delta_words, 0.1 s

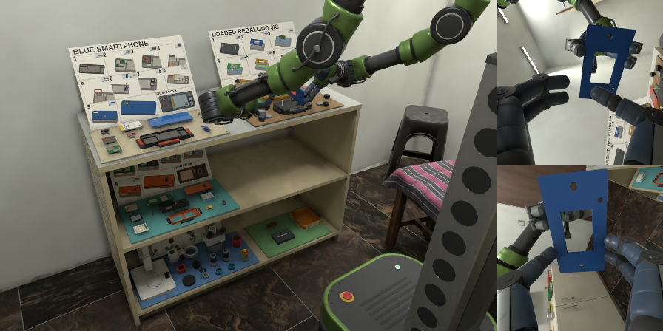R 150 419 1141, -79 33 -51, 7 88 46, 61, tips 0 -39 145, 12 39 147, -12 38 146. L 85 392 1126, 79 -34 51, 8 89 45, 25, tips 0 22 129, 12 -21 130, -12 -21 131. Base. Camera 1365, 0 52 86, 100 0 0

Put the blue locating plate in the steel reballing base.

R right 1 up 1 near 1 close 15t500514498i500487498m500488499 L right 1 up 1 near 1 tipaway 0 open 1t500500500i500500500m500500500 B505500500
